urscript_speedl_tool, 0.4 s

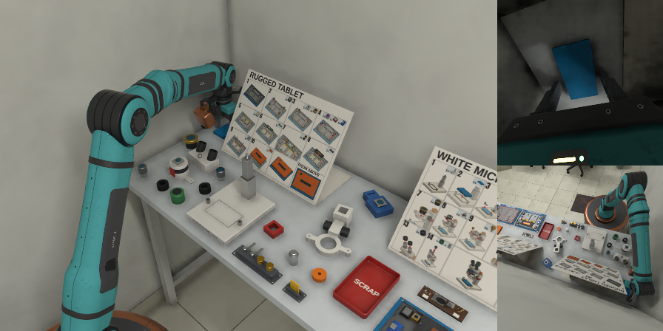R -117 917 1383, -1 100 1, 70 1 -72, 72. Base. Camera 934, -2 62 78, 100 3 0

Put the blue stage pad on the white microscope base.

speedl(in_tool([0.000, 0.001, 0.000, -0.02, 0.00, -0.02]), a=5)
rq_move(111)
set_base([0.000, 0.000, 0.000])
